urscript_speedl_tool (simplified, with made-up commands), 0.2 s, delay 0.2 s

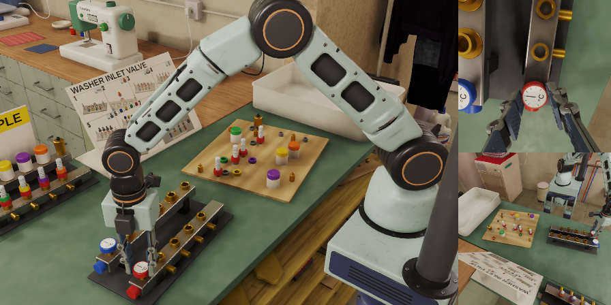R -196 684 672, 0 100 0, 99 0 -15, 36. Base. Camera 765, -1 52 86, 100 1 0

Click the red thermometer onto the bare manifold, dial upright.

speedl(in_tool([0.000, 0.000, 0.000, -0.02, -0.02, 0.00]), a=5)
rq_move(160)
set_base([0.000, 0.000, 0.00])
